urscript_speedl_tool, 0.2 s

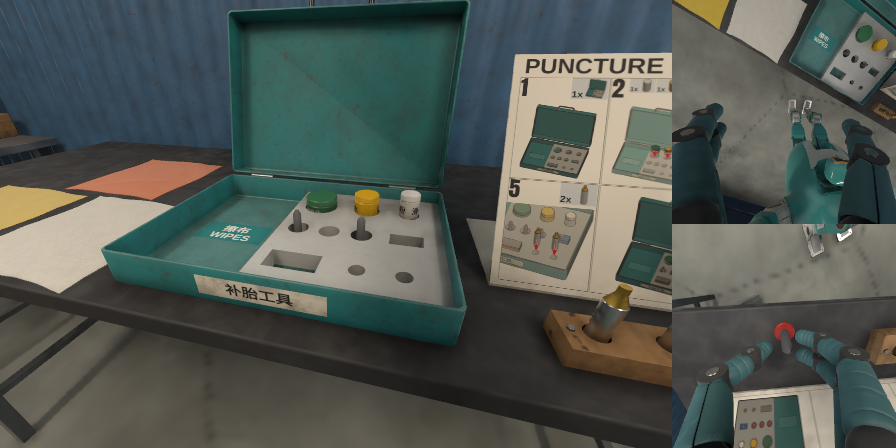R 467 194 102, -6 100 3, -97 -7 24, 25, tips 0 -22 146, 12 21 147, -12 21 147. L -301 -236 221, 0 100 0, 98 0 20, 126, tips 0 75 145, 12 -74 147, -12 -74 147. Base. Head -11 29. Camera 247, 0 48 88, 100 0 0

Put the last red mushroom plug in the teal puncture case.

speedl(in_tool([0.000, 0.000, 0.009, 0.00, 0.00, 0.00]), a=5) # right
rq_move(202) # right
set_thumb([0.000, 0.000, 0.000]) # right
set_index([0.000, 0.006, 0.000]) # right
set_middle([0.000, 0.000, 0.000]) # right
speedl(in_tool([0.000, 0.000, 0.000, 0.00, 0.00, 0.00]), a=5) # left
rq_move(0) # left
set_thumb([0.000, 0.000, 0.000]) # left
set_index([0.000, 0.000, 0.000]) # left
set_middle([0.000, 0.000, 0.000]) # left
set_base([0.000, 0.000, 0.00])
set_head([0.00, 0.00])
